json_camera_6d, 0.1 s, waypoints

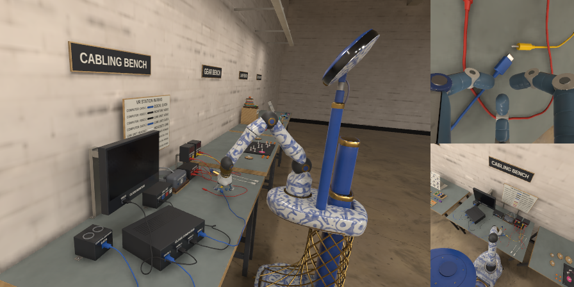R 49 278 1632, -7 67 74, 86 -33 38, 23, tips 0 -19 133, 16 9 133, -17 10 133. Base. Camera 702, 6 -97 -24
{"arm": {"position": [0.049, 0.278, 1.632], "rotation": [-0.500, -0.661, 0.560, 0.864, -0.329, 0.382], "gripper": 0.023, "thumb": [0.000, -0.019, 0.133], "index": [0.016, 0.009, 0.133], "middle": [-0.017, 0.010, 0.133]}, "base": [0.000, 0.000, 0.000]}

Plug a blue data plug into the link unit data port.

{"arm": {"position": [0.043, 0.291, 1.649], "rotation": [-0.604, -0.643, 0.471, 0.783, -0.367, 0.503], "gripper": 0.023, "thumb": [0.000, -0.020, 0.133], "index": [0.017, 0.010, 0.133], "middle": [-0.017, 0.010, 0.133]}, "base": [0.000, -0.001, 0.000]}
